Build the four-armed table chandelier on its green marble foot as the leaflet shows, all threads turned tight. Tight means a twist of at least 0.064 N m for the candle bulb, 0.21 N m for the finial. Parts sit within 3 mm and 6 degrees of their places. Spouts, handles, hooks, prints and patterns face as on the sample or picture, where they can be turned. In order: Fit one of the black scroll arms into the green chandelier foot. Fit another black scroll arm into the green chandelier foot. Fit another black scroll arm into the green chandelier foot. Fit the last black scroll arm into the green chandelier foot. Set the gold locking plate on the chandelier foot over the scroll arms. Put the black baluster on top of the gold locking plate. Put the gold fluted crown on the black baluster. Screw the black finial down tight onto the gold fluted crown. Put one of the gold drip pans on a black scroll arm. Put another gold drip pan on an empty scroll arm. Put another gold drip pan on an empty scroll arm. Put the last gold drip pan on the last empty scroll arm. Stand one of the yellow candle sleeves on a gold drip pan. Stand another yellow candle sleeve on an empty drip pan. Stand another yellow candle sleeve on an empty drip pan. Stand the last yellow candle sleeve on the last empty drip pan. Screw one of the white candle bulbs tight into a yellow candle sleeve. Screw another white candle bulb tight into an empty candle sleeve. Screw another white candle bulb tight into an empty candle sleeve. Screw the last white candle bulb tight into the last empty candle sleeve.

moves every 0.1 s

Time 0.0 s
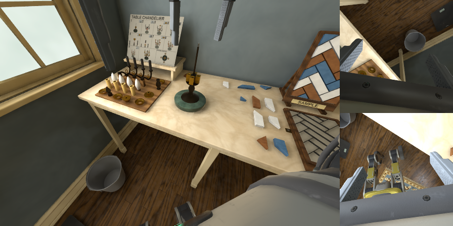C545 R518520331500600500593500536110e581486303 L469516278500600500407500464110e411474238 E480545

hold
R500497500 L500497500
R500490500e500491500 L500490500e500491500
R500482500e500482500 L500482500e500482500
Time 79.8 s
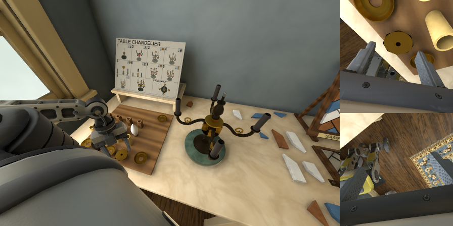C544 R612521214500600500581500442110e598500152 L448615305513597477587500550069e386537278 E536544

hold
L501504500
L501509500500500501500
L500513500
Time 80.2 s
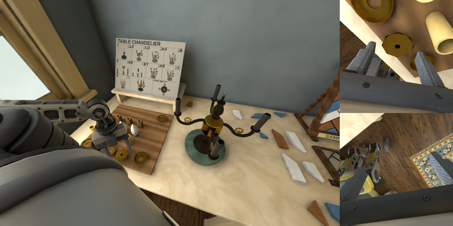C544 R612521214500600500581500442110e598500152 L449617305512597477587500549069e386536280 E536544

L500515500
L501513500e503495512
L501509500e503495510
L500504500e502496506
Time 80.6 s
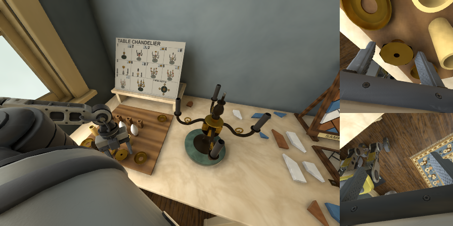C544 R612521214500600500581500442110e598500152 L449622305512597477587501550069e388535284 E536544

Le501498502
L500500500
hold
L500500500500501500460
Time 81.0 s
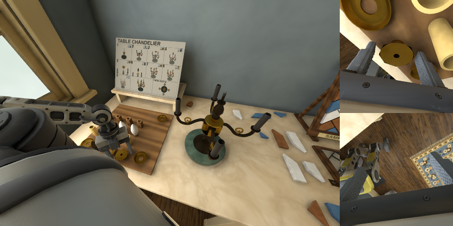C544 R612521214500600500581500442110e598499152 L449622305512597477587500549067e388534285 E536544

L500500500500501500460
L500500500500500500460
L500500500500500500490
L500500500500500500490
L500500500500500500490
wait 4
L502494500
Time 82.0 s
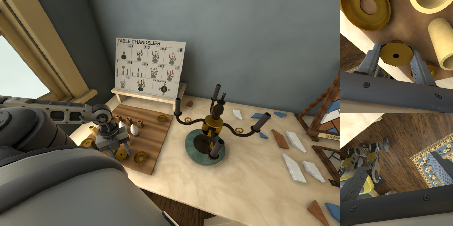C544 R612521214500600500581500442110e598499152 L449622305512597477587501549050e388534285 E536544

L507486501
L516476503
L524468504500501500500
L531463504500502500500
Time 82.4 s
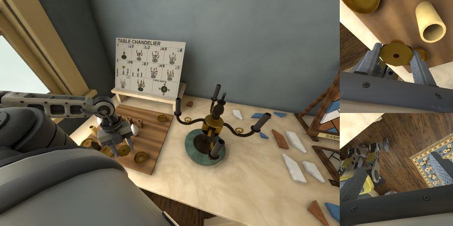C544 R612521214500600500581500442110e598499152 L454614306512597478587501549050e389534287 E536544

L535461504500502500500
L536460505500503500500
L536461505500503500500
L536462505500503499500
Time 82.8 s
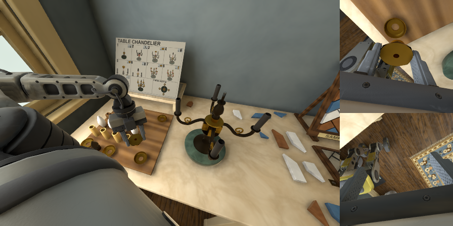C544 R612521214500600500581500442110e598499152 L471595308511597478589501545050e396534302 E536544

L536461505499503499500
L537461505499503500500
L537462505500504500500e535480533
L536462505500504500500
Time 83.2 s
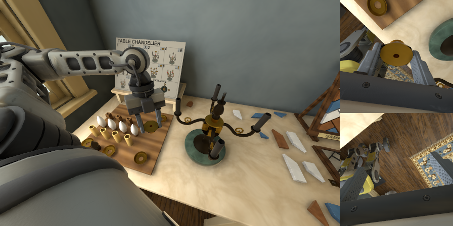C544 R612521214500600500581500442110e598499152 L487578311509597476592501540050e410528318 E536544

L536461506500504500500
L536461505500504499500
L536461505500503499500
L536461505500503500500
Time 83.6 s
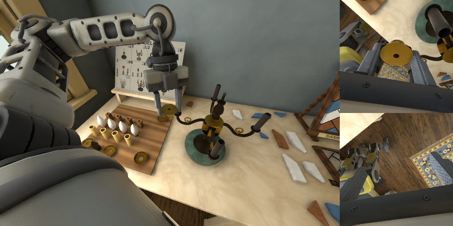C544 R612521214500600500581500442110e598499152 L503560313508597476594501535050e427517328 E536544

L536461505500504500500
L536462506500504499500
L537463506500503499500e540476502
L541468506500503500500
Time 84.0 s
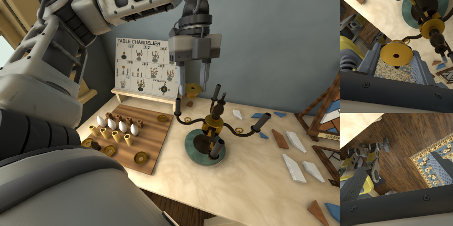C544 R612521214500600500581500442110e598499152 L519543316507597475596501529050e445507331 E536544

L545476507500503500500
L547490508
L544503507501502499500
L529512505
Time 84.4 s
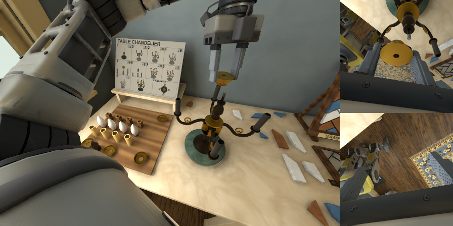C544 R612521214500600500581500442110e598500152 L539538319506597475597501525050e466503330 E536544

L514515503
L504511502
L500503501500500500500
L499500500
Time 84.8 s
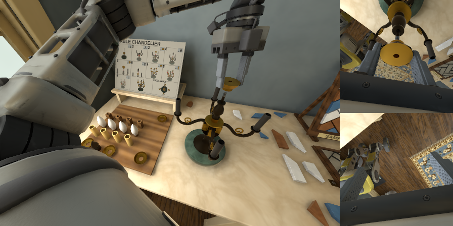C544 R612521214500600500581500442110e598500152 L543542320506597476597500525050e469504331 E536544

hold
hold
hold
L500505500499500500500
L500511500
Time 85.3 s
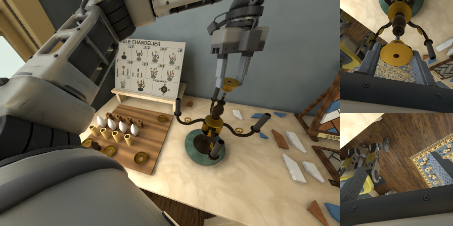C544 R612521214500600500581500442110e598500152 L543543320506597475597500525050e469505331 E536544

L500512500
L500510500
L500515500
L500520501
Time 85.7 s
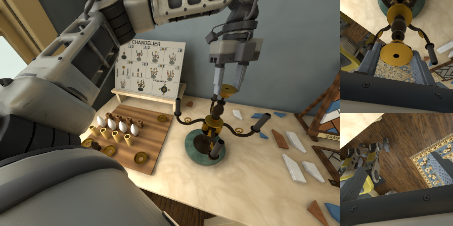C544 R612521214500600500581500442110e598500152 L543548320506597475597500525050e468508332 E536544

L500517501
L500511500
L500505499
L500501500
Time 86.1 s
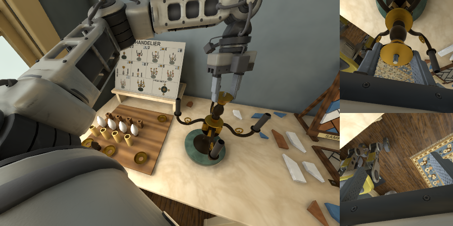C544 R612521214500600500581500442110e598500152 L543554320506597475597500525050e468510333 E536544

hold
hold
L500501500500500500519
hold
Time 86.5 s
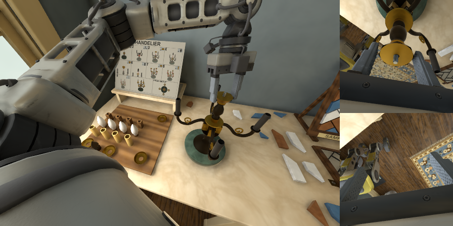C544 R612521214500600500581500442110e599500152 L543555320506597475597501525070e468510333 E536544

hold
hold
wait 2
L499492500
L496483500
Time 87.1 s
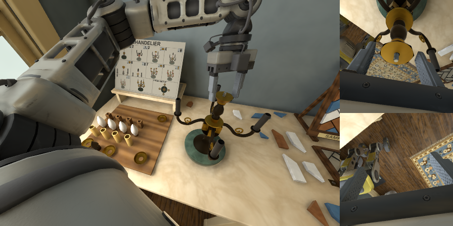C544 R612521214500600500581500442110e598500152 L542552320506597475597501525069e468510333 E536544

L485476500500497500500
L471474501501494500500
L459482501502490500500
L452495501502488501500
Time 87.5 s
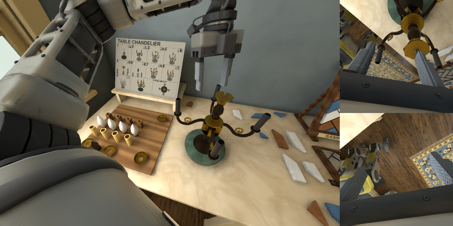C544 R612521214500600500581500442110e599500152 L528544320509597478593500536069e456506332 E536544

L449505501502486502500e446504495
L449510501502485502500
L450514501502484502500
L451517501502483502500
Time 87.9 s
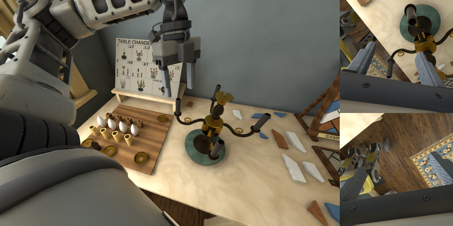C544 R612521214500600500581500442110e599500152 L509548320511598483584500554069e432510328 E536544

L453519501502482502500
L455520502502482502500
L456521501502483503500
L458522501502483503500
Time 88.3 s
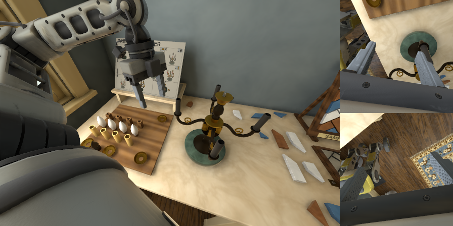C544 R612521214500600500581500442110e599500152 L486558320512599490564500577069e412521319 E536544

L459523500502483503500
L459523500501482503500
L460524500501482503500
L460525499501483503500e475529462
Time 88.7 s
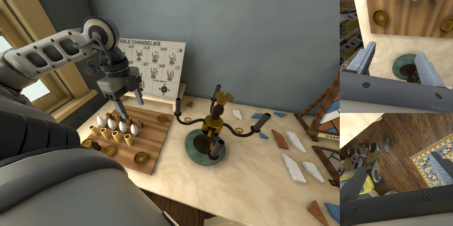C544 R612521214500600500581500442110e599500152 L470567320511599495543500590069e397533304 E536544

L460525498501483503500
L459525498501483503500
L457525497501482504500e482510450
L456525497501482504500e483500446
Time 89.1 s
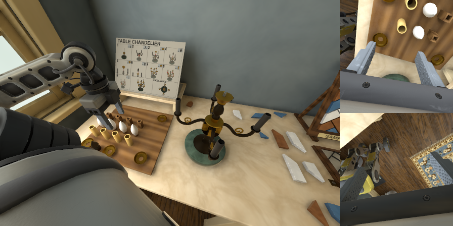C544 R612521214500600500581500442110e599500152 L449580319507600499514500599069e388543283 E536544

L455526497501483503500e489503446
L455527497500484503500
L456528497500485503500
L457529496500486503500
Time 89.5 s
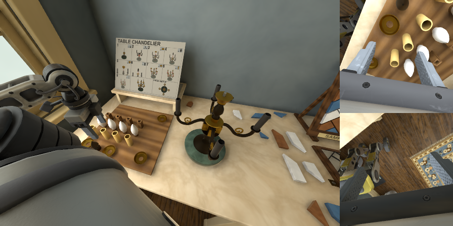C544 R612521214500600500581500442110e598500152 L432590317504600500492500600069e385544261 E536544

L459530496500487503500e503504468
L464530497500489502500
L476524498500493501500e501496486
L487517498500497501500e499489495
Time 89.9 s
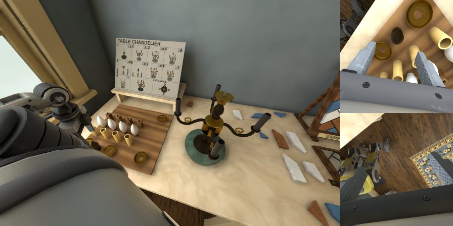C544 R612521214500600500581500442110e599499152 L416604315501600500475500597069e386544250 E536544

L495509499e499491500
hold
hold
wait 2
L500503501500500500477e499496502
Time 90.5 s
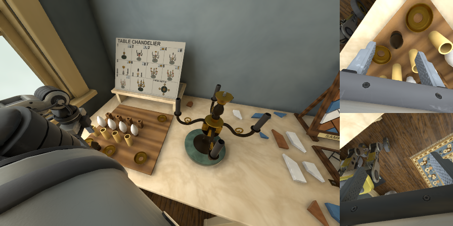C544 R612521214500600500581500442110e598500152 L415605315500600500475500597069e386542249 E536544

L500507501e499493505
L500511500e498490504
L500515500e499493507
L500521500e499495509
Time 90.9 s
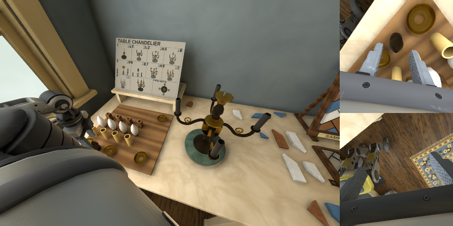C544 R612521214500600500581500442110e598500152 L415609315500600500475500597046e385539252 E536544

L500525500e498491511
L500524500
L500521500
L500516500
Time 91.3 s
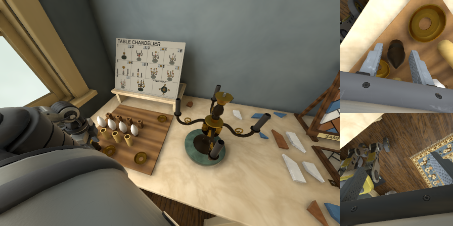C544 R612521214500600500581500442110e599500152 L415621315500600500475500597046e385537256 E536544

L500510500
L500505500
hold
hold
hold
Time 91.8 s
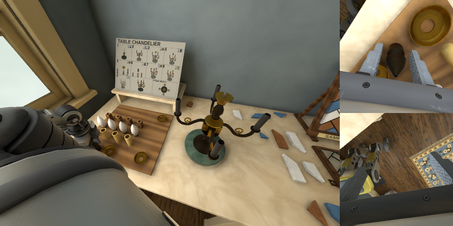C544 R612521214500600500581500442110e599500152 L415624315500600500475500597046e385538257 E536544

L500500500500500500460
L500500500500500500460
L500500500500500500460
L500500500500500500490
L500500500500500500490
L500500500500500500490
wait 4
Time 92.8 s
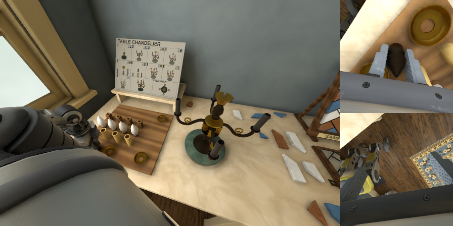C544 R612521214500600500581500442110e599500152 L415624315500600500475500597029e385538257 E536544

L502492500
L506483501
L516472503500501500500e500499501
L528464504500503500500
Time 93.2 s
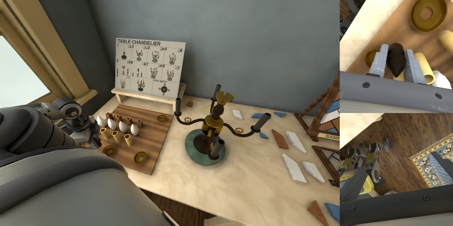C544 R612521214500600500581500442110e599499152 L420614316500600500476500597029e385537257 E536544

L536463505500505500500
L540465506500506500500
L542467506500507500500e502503534
L542468506500507500500e506504541
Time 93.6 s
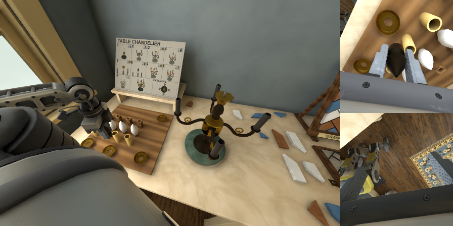C544 R612521214500600500581500442110e598499152 L438599319500600500486500599029e385536268 E536544

L543469506500508500500e508501546
L543469505500508500500
L544469505499509500500
L544469505499509499500
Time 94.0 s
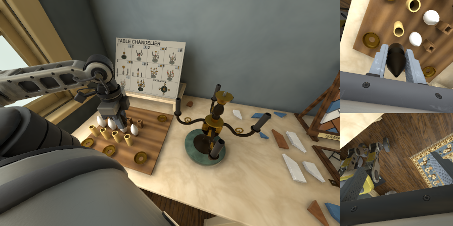C544 R612521214500600500581500442110e598499152 L457585322499600500499500600029e390535291 E536544

L544470504500509499500
L543469504500509500500
L543468503500509500500
L543468502500509499500
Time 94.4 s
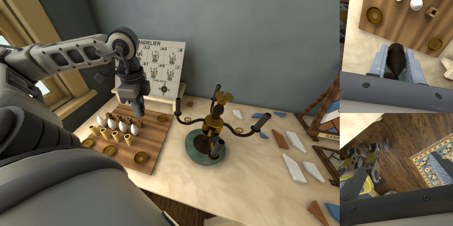C544 R612521214500600500581500442110e598499152 L476571323499600500513500599029e404529313 E536544

L543468501500510499500e542479534
L542467501500510500500e543475529
L541466499500509500500
L542467498500509499500
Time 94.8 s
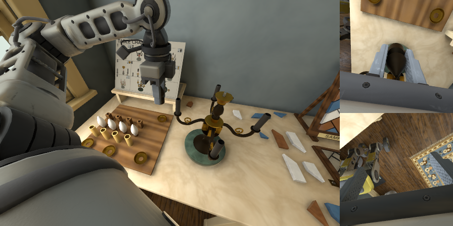C544 R612521214500600500581500442110e598500152 L495556324500600500527500596029e423520326 E536544

L542467497500509499500e543469511
L543467496500509500500e541459503
L544469496500508500500e541458497
L545473495500508499500e541461493
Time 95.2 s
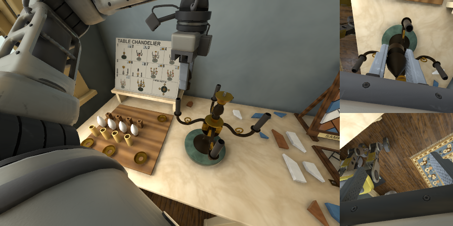C544 R612521214500600500581500442110e598499152 L515542322499600499540501592029e442503329 E536544

L547479496501507499500e544471493
L550485496501507500500e548482494
L550497497500506500500
L546508498500505499500
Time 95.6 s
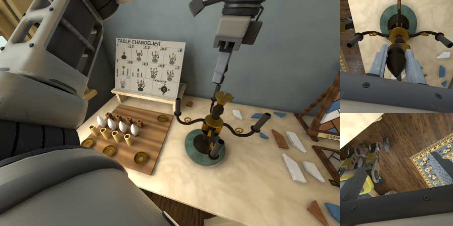C544 R612521214500600500581500442110e598500152 L534537321499600500548500588029e463494327 E536544

L530514500500503499500
L514515500500502499500
L504510500
hold
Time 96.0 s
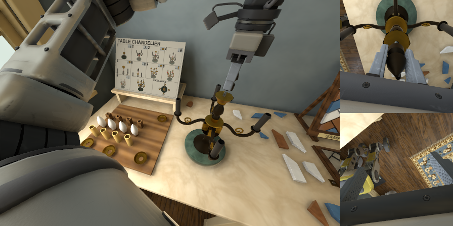C544 R612521214500600500581500442110e598500152 L543543321500600500551500586029e471496327 E536544

hold
hold
L499504500
L499508501
L500509501
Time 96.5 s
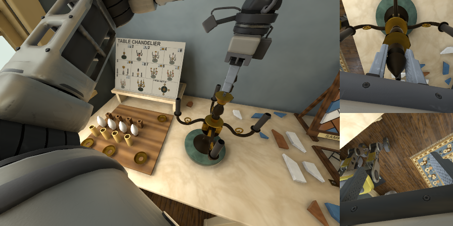C544 R612521214500600500581500442110e598500152 L542545321500600500551500586029e471497327 E536544

L500508500
L500506500
L500505500
L500503500
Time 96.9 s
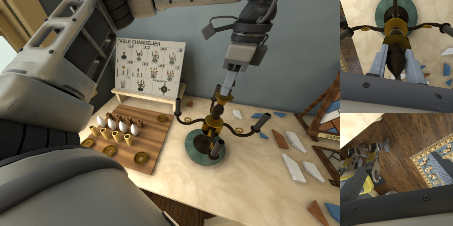C544 R612521214500600500581500442110e598500152 L542548321500600500551500586029e471499328 E536544

L500502500
hold
hold
L501501500501522500500
L501501500501544500500
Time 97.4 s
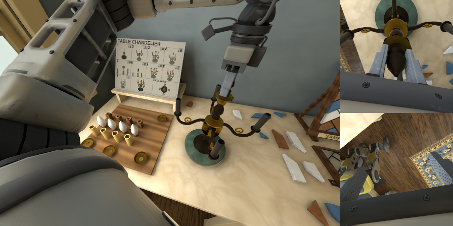C544 R612521214500600500581500442110e599500152 L542548321500600500562500578029e471499328 E536544

L501502500500552500500
L500502500500552500500
L500501500501552500500
L500501499501553500500
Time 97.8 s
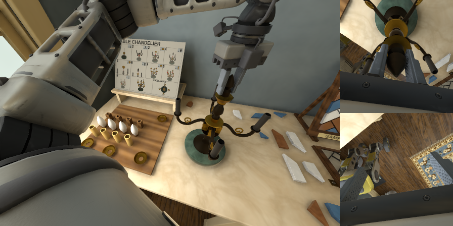C544 R612521214500600500581500442110e598500152 L542548321500600500599500512029e471504330 E536544

L500501499500553500500e502506502
L500501499500552501500
L499501499500552501500
L499501499500552501500
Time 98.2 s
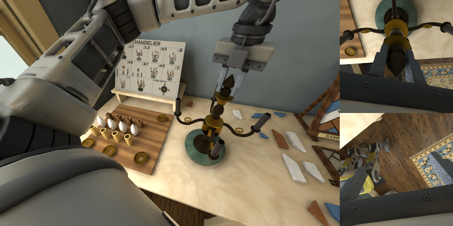C544 R612521214500600500581500442110e598500152 L543548321500600501578500437029e472507331 E536544

L499502500500552501500
L499502500501552501500
L499502500501552501500
L499501500501552501500
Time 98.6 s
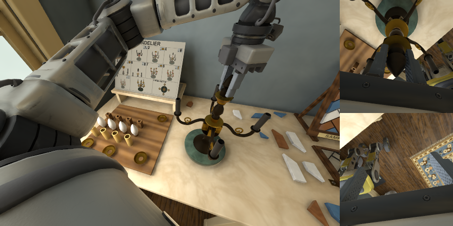C544 R612521214500600500581500442110e598500152 L543548321500600501510501400029e473510332 E536544

L499501500501552500500e498502501
L499501500500552500500e497494499
L499501501501552501500
L499501501501552501500
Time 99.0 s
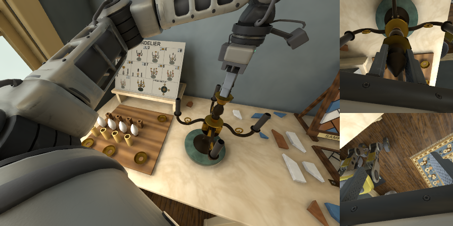C544 R612521214500600500581500442110e598500152 L543548321500600501436501423029e473510332 E536544

L499501501500551500500e500503501
L499501501500551500500e497495499
L499501501500552500500
L499501501501552500500
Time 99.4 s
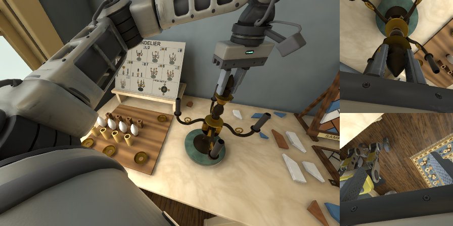C544 R612521214500600500581500442110e598500152 L542548321501600500400501491029e473510332 E536544

L500501501501552500500e500503501
L500501501500548501500e499493498
L500501501500530501500
hold
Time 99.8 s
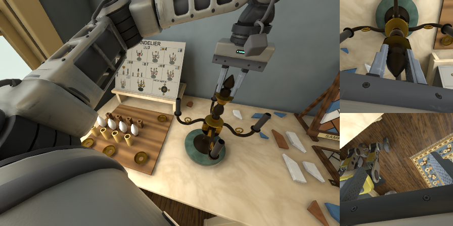C544 R612521214500600500581500442110e599500152 L543548321501600500414501551029e473509332 E536544

hold
hold
L500500500500500500500
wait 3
L500501501500488500510
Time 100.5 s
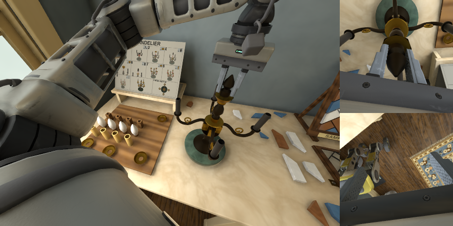C544 R612521214500600500581500442110e598500152 L542548321501600500416501555029e472509332 E536544

L500502501500475500508
L500501501500462500500
L500500500500452500500
L500499500500447500500e499490497
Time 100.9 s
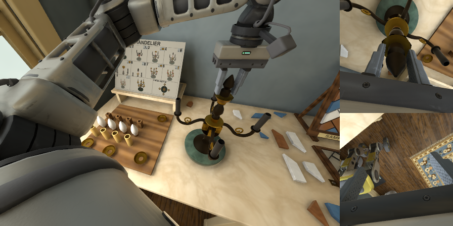C544 R612521214500600500581500442110e598500152 L542549321501600501400501493037e472508332 E536544

L500500500500446500500
L500500500500446500500
L500500499500447500500
L500500500500447499500e498490496
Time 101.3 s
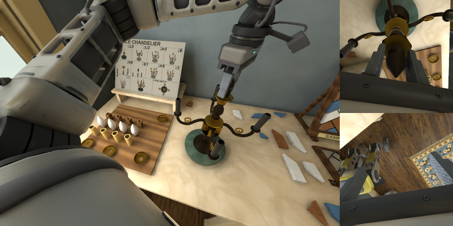C544 R612521214500600500581500442110e598500152 L542549321500600501430500429037e472505330 E536544

L500500500500447499500
L500500500500446499500
L500500500500446500500
L500500500500447500500
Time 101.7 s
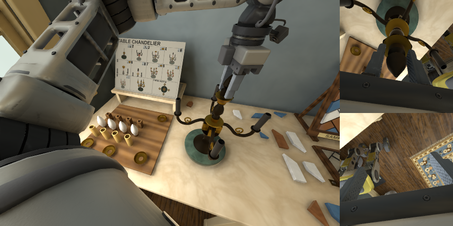C544 R612521214500600500581500442110e598499152 L542549321500600501514501401037e471500329 E536544

L500500500500447500500e499489495
L500500500500447499500
L500500500500446499500
L500500500500446500500
